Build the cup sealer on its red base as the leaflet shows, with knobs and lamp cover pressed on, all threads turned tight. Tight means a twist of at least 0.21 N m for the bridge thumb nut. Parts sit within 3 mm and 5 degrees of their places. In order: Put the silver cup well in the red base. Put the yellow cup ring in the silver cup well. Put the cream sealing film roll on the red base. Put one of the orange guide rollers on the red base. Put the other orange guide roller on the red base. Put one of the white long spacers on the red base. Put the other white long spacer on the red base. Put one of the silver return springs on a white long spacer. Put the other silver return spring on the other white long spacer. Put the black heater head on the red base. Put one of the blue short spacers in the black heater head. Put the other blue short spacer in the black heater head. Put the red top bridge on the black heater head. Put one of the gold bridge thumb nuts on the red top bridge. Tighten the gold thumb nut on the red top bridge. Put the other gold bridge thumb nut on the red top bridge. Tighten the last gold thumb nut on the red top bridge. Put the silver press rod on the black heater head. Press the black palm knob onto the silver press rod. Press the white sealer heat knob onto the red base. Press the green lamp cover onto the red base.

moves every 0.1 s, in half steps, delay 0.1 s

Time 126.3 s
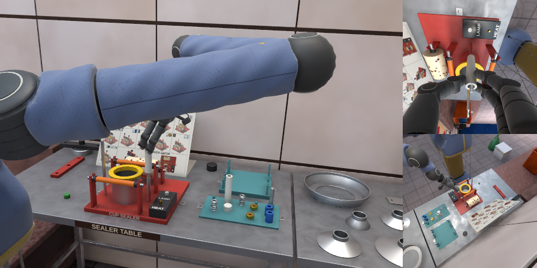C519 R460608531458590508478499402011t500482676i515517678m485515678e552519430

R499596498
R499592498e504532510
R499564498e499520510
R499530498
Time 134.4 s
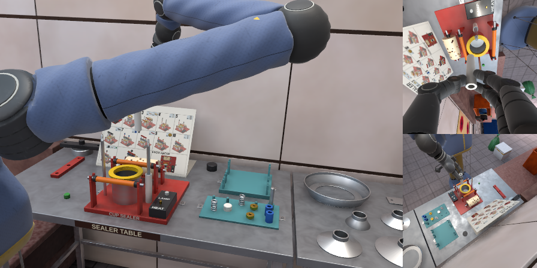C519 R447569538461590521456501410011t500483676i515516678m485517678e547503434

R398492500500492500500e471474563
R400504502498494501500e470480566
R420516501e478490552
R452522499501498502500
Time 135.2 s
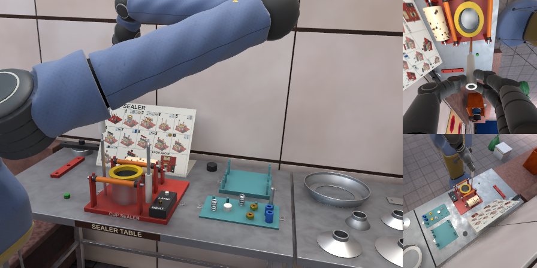C519 R419572538460590518461501408011t500483676i515516678m485517678e537495454

hold
hold
R499500503497500502500
R501502506493500504500
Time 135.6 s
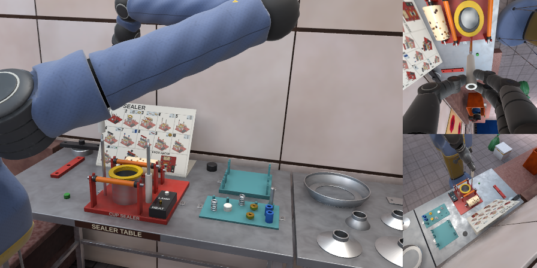C519 R419572539460590518461501408011t500483676i515516678m485517678e537495454

R500510504
R498518501
R496522498
R498524497
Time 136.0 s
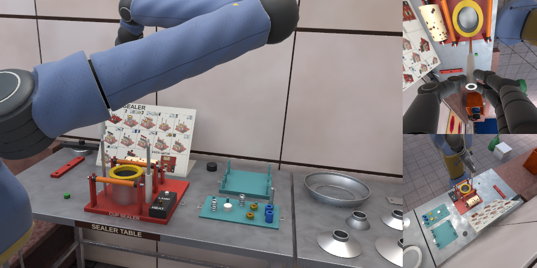C519 R419575540458590515461497408011t500483676i515516678m485517678e538497455

R498524497
R497522499
R497530499e506516499
R496546498e508524502
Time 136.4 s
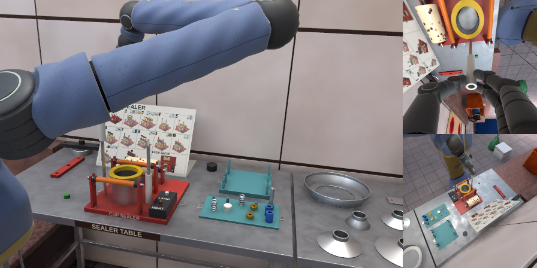C519 R419581540458590515461497408011t500483676i515516678m485517678e538500456

R498568497e511540507
R498588497e512548511
R499598498e510550512
R499598498e509550514
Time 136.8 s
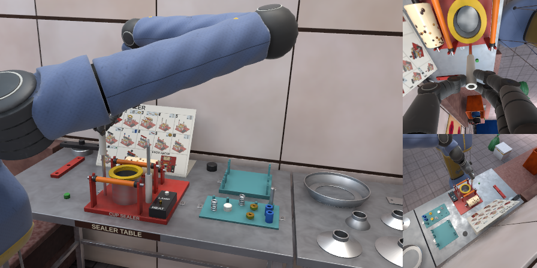C519 R419596540458590515461497408011t500483676i515516678m485517678e539507459

R498598497e509552514
R498598497e507554515
R499598498e505556516
R499592498e504552514
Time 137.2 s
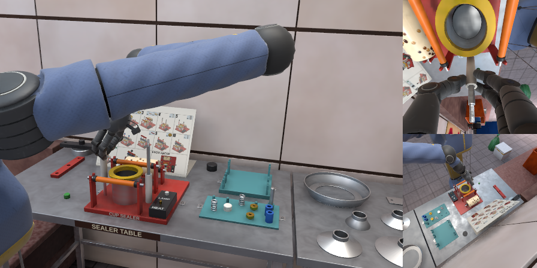C519 R419619540458590515461497408011t500483676i515516678m485517678e540518464

R498564497e504538507
R498530497e504522500
R499508498e504510495
Ri500492497m500488495e505506492
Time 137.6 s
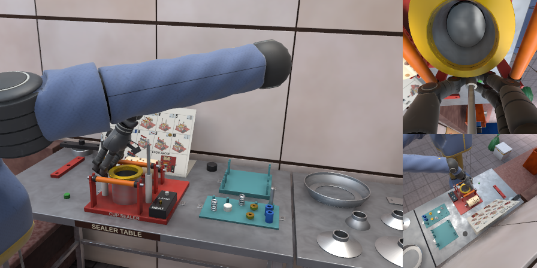C519 R419634540458590515461497408011t500483676i515516677m485517678e540525467

R499498498500500500500
hold
Rt500510496i500494498m500491496
Rt500503499i500498499m500497499
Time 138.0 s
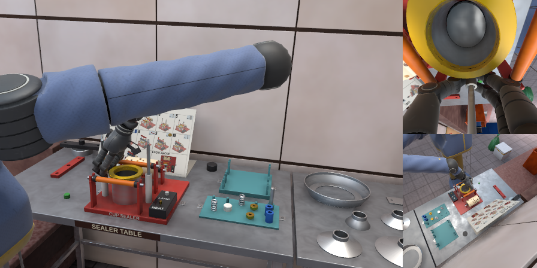C519 R419634540458590515461497408012t500482676i515516678m485517678e540526467

Rt500499500i500501500m500501500
Rt500498500i500502500m500502500
R499494498t500497500i500503500m500503500
R499482498t500496500i500504500m500504500
R497462499t500492500i500507500m500507500
R497428499t500494500e502468485
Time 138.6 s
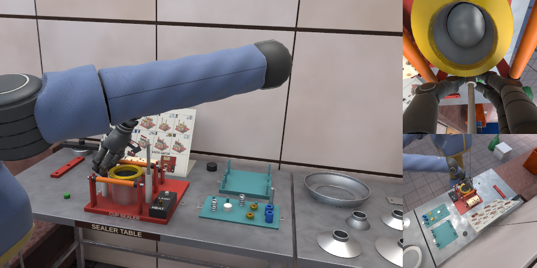C519 R420632540458590515461497408020t500478676i515520678m485521678e540525466

R494402499m500504500e502452480
R494392499499500498500m500501500e497444481
R496392500498500497500e494444483
R497388502497500495500i500501500e490440488
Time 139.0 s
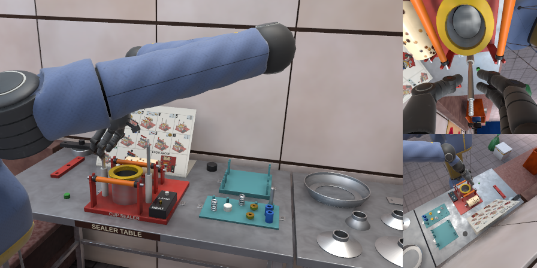C519 R419611539459590515461497408030t500473676i515525678m485526678e540515463

R496390500496500493500e486438492
R496390500497498492500e483438492
R496390500497498492500e481440493
R496390500497500492500e478440495
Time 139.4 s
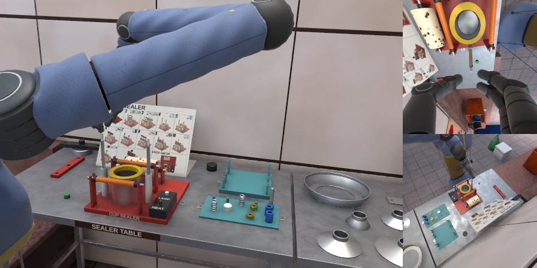C519 R419587540463592514461498408030t500473676i515525678m485526678e537501461

R496390500496500493500e475438494
R496390500496500493500e472438494
R500392500496500490500e471438492
R519398500496500490500e479446482
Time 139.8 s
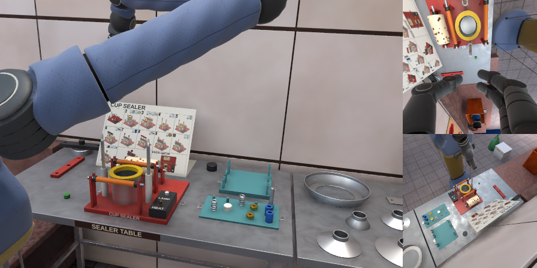C519 R419563540468594512461498408030t500473676i515526678m485526678e531487459

R541412498497498492500e491458470
R571448496497498492500e501466452
R594484495497500492500e506474442
R601508495497500492500e507476436
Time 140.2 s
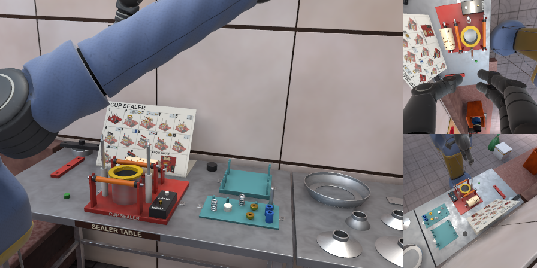C519 R435548539474596509461498408030t500473676i515526678m485526678e529475448

R601522495496500490500e510488449
R599526497496500490500e510492456
R599526497496500490500e508492457
R601526496498500489500e511502465
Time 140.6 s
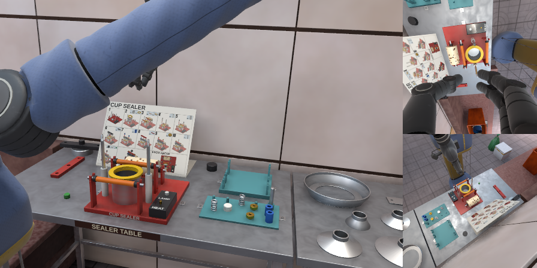C519 R455553539478597507461498408030t500473676i515526678m485526678e531473440

R603526494498500489500e516514473
R603526494498500489500e518518479
R601528496498500489500e517520482
R601528496498500489500e514520484
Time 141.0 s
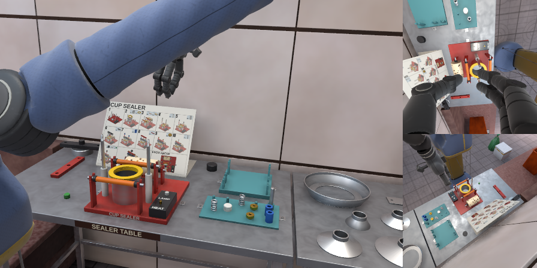C519 R478559538484599506461499408030t500473676i515526678m485526678e534474433

R601526496496500490500e513520487
R601526496496500490500e512518490
R601526496498500489500e512518493
R601526496498500489500e510516494
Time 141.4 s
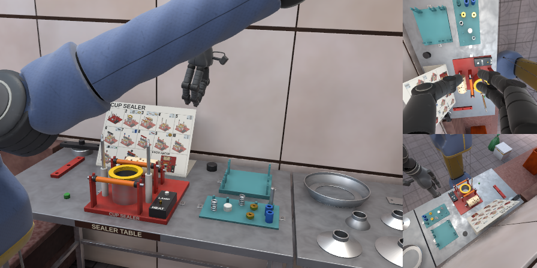C519 R501565537489599503461499408030t500473676i515526678m485526678e537478429

R601526496498500489500e507512496
R603526494498500489500e505508497
R600530494498500489500e504508500
R596540494498500489500e508516505
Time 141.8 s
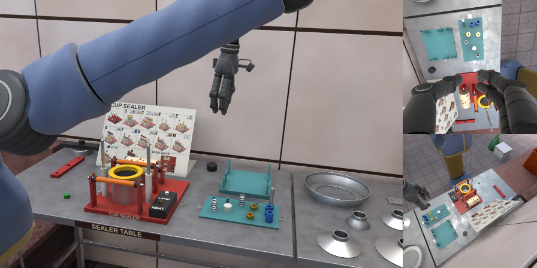C519 R524571537494600502461499408030t500473676i515526678m485526678e539480427

R589554496498500489500e511528507
R569572497e518542510
R547590496500500496500e526558507
R526602496e525560510
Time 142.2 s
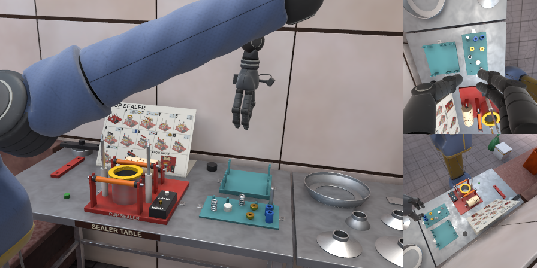C519 R541585536499600500461500408030t500473676i515526678m485526678e541486428

R510606496e521554511
R499606498e517550513
R496604498e516548514
R496604498e514548515
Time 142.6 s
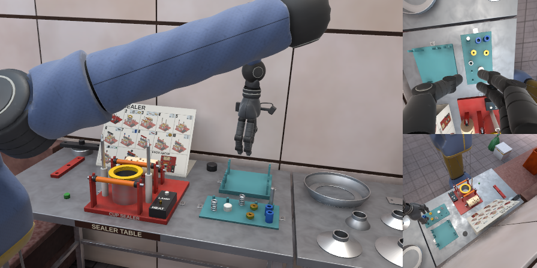C519 R544608536499600500461499408030t500473676i515526678m485526678e545496430

R499598498e511544517
R498560497
R498516497
hold
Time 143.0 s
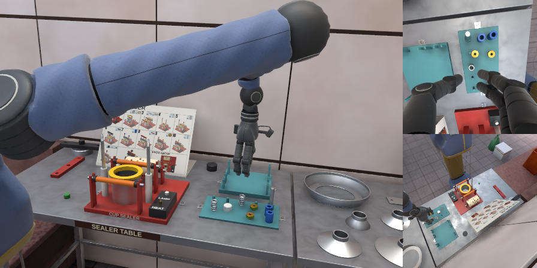C519 R544626536500600500461500408030t500473676i515526678m485526678e547504433

hold
hold
hold
R497544499
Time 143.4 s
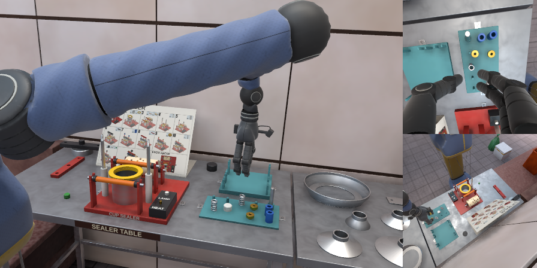C519 R544625536500600500461500408030t500473676i515526678m485526678e547504432

R497584499
R499578498
R499546498e510544505
R498518497e509534499
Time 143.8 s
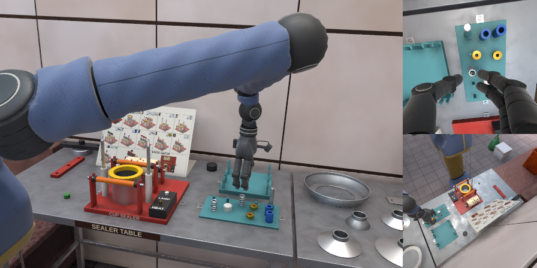C519 R544640536500600500461500408030t500473676i515526678m485526678e548510436

Re503514501
hold
hold
R495512496t500502500i500498500m500498499e506524501
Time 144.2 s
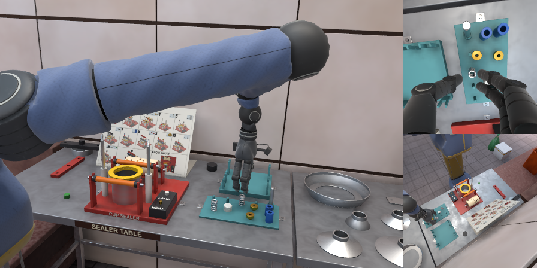C519 R544641536500600500461500408030t500473676i515526678m485526678e549513435

R493526493t500506498i500496499m500495498e511544495
R496532493502500499500t500502500i500498500m500498500e511550495
R498530497t500507498i500495499m500494499e507542500
R496524498t500498501i500501501m500502501e505536504
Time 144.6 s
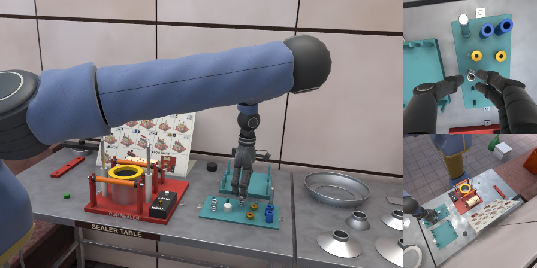C519 R544648535500600501461501408024t500476676i515523677m485523677e551520434

R497514499i500501501m500501501e503528505
R497504499
hold
hold
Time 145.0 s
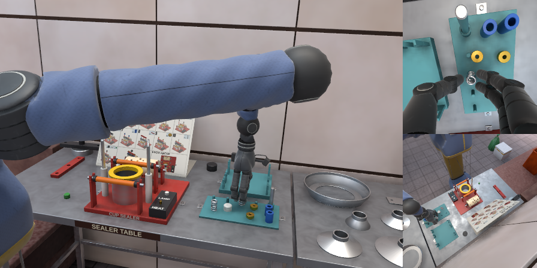C519 R543651535500600501461501408025t500475676i515523678m485524678e552525434

hold
Rt500504500i500496500m500495500
Ri500495500m500494500
Rt500504500i500495500m500494500
Rt500504501i500495500m500494500
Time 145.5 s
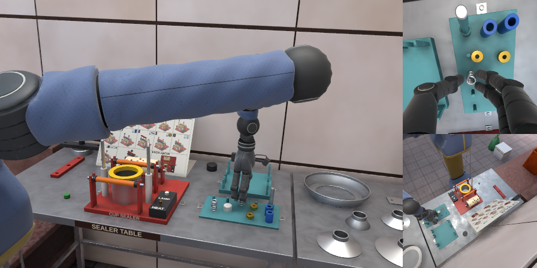C519 R543651535500600501461501408020t500478676i515521678m485520679e552525433

Rt500504501i500495500m500494500
Rt500505500i500495500m500494500
Rt500501500i500499500m500494500
Rt500503499i500498499m500498499
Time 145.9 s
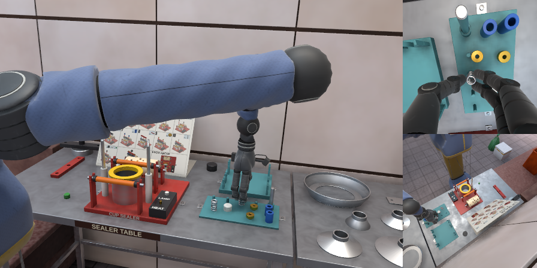C519 R543651535500600501461501408012t500481677i515516679m485514679e552525433

Rt500506498i500496498m500496498
Rt500510496i500493497m500495497
Ri500494498
R499482498t500508497e502510499
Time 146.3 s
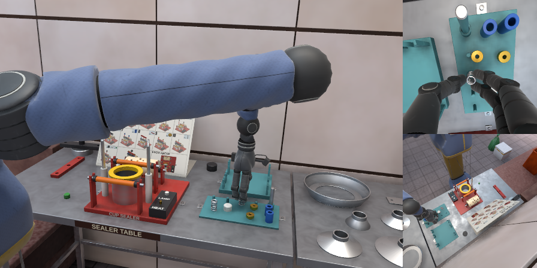C519 R543651535500600501461501408010t500482677i515516678m485513678e552525434

R494462499
R479436497500498500500
R462416496
R444414497499496498500
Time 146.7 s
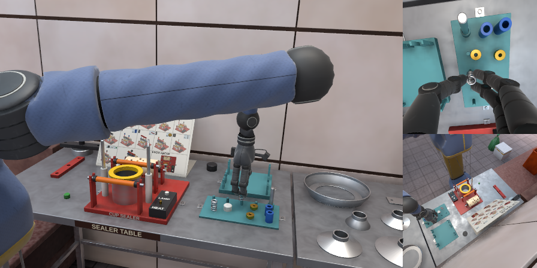C519 R542644535500600501462501408009t500483677i515516678m485513678e552525431

R427422496497496499500t500509497i500492498m500494498e494472506
R418430497498494501500t500510496i500492497m500493497e491470513
R415434497498494501500i500491497e493474511
R414438495498494501500e490470518
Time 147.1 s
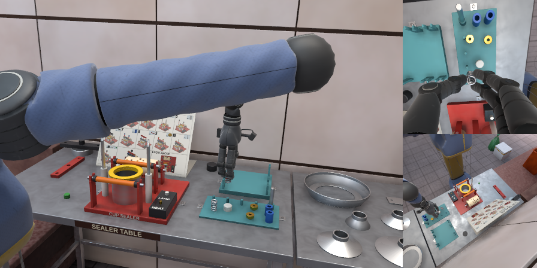C519 R525625534501600501466501406009t500483677i515516678m485513678e551517431

R411440494498494501500
R410440495498494501500
R410442495498494501500e483456525
R410442495e474428526
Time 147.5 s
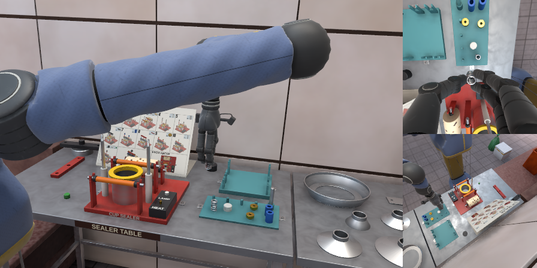C519 R509614533501600501469501405008t500483677i515516678m485513678e549512434

R409442494498496501500e474432523
R409442494498494501500e475448528
R410444495498494501500e470436524
R410444495499494503500e464432525
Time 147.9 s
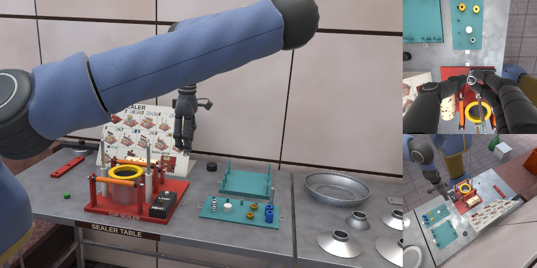C519 R489602532501600501473501404008t500483677i515516678m485513678e543497440

R407444495499494503500e468446527
R407448495e470458531
R410454495500496500500e471464533
R430470494e478478525
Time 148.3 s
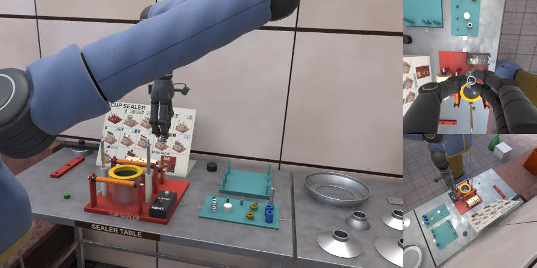C519 R470590531501600501476501403008t500483677i515516678m485513678e535483447

R456486497e489492516
R478496499e496502509
R493498500499500503500e504506500
hold
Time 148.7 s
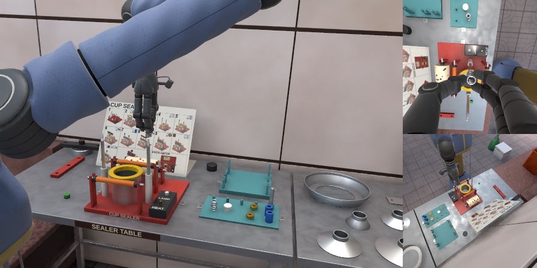C519 R459587530501600501478501402008t500483677i515516678m485513678e530479452

hold
hold
hold
R497508502494500501500
R496520505489500502500
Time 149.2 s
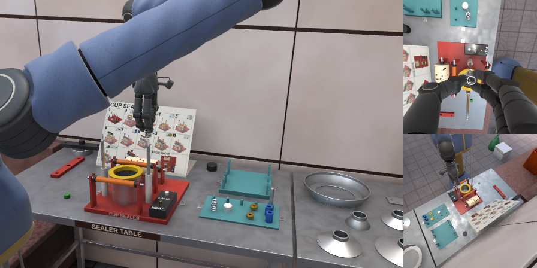C519 R459587530500600501478501402008t500483677i515516678m485513678e531479452

R497528502
R497526499
R498522497
R498520497
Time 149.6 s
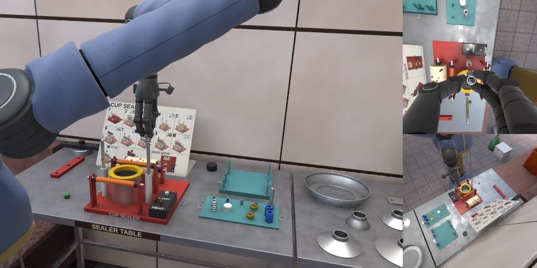C519 R459593531499600495478495403008t500483677i515516678m485513678e530482456

R496530498e502518511
R497544499e503520512
R499560498
R499570498
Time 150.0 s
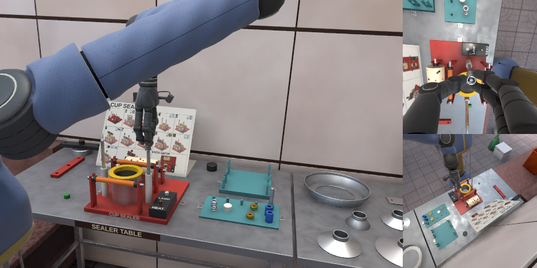C519 R459601531500600495478495403008t500483677i515516678m485513678e530485459

R499576498
R498572497e505538523
R496550498i500490496
R496524498
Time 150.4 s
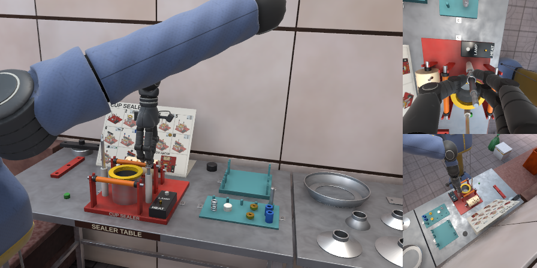C519 R459617531499600495478495403008t500483677i515516678m485513678e532493464

R498508497
hold
hold
hold
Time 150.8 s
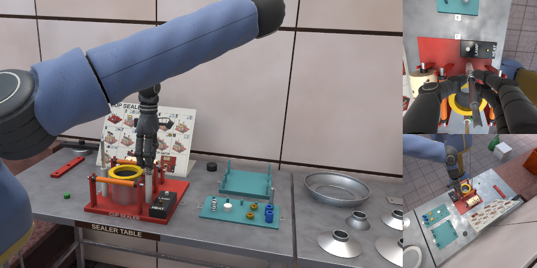C519 R459621531499600496478496403008t500483677i515515678m485513678e532495465

R497498499t500505498i500495498m500497499
Rt500499500i500499500m500499500
Rt500498500i500502500m500502500
R497494499t500497500i500503500m500503500
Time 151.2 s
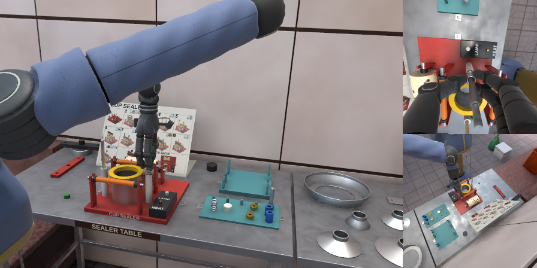C519 R459621531499600496478496403011t500481677i515516678m485513678e532495465

R497482499t500497500i500504500m500504500
R501466497t500493500i500507500m500510500
R517454494t500495500m500508500
R538456493i500504500
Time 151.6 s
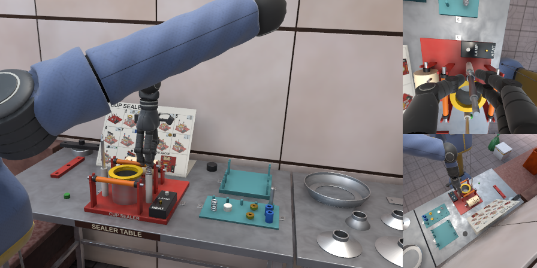C519 R460616531499600496478496403021t500477677i515521678m485519678e532493464

R566486492e528510447
R585522489502500499500e534530445
R594540488e539544442
R591544487502500499500e538546443
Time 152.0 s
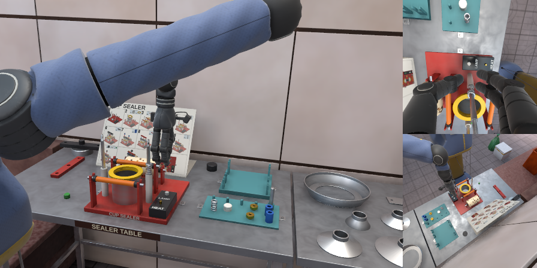C519 R476616529499600497478497402026t500475677i515524678m485523678e538495452

R589544487503500498500e534546445
R589546487e533546447
R589546487503500498500e527546450
R589548487e526550451
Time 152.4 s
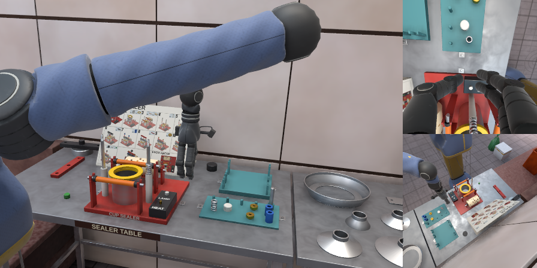C519 R497627527499600498478498402026t500475677i515524678m485523678e546505440

R587552488503500498500e527566452
R581552489503500498500e524566456
R558542492e515544472
R530528495e509532485
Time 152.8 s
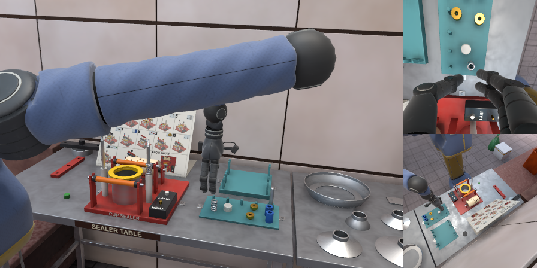C519 R516639525499600500478500402026t500475677i515524678m485523678e551517430

R508512497e506522491
R499500498
hold
hold
